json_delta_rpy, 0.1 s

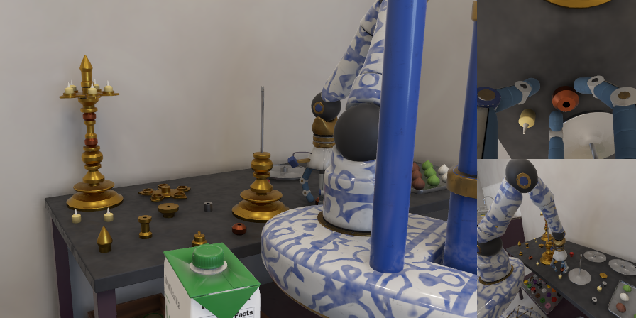R 298 -272 21, 2 -4 -100, 50 -86 5, 47, tips 0 -31 146, 28 16 146, -28 15 147. Base. Camera -339 850 443, 62 -75 -24, -77 -64 0

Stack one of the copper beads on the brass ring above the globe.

{"arm": {"position": {"x": -0.4, "y": 0.1, "z": -1.1}, "grip": 0.19, "thumb": {"thumb_x": 0.0, "thumb_y": 2.9, "thumb_z": 0.0}, "index": {"index_x": -2.5, "index_y": -1.2, "index_z": 0.0}, "middle": {"middle_x": 1.7, "middle_y": -0.4, "middle_z": 0.0}}}
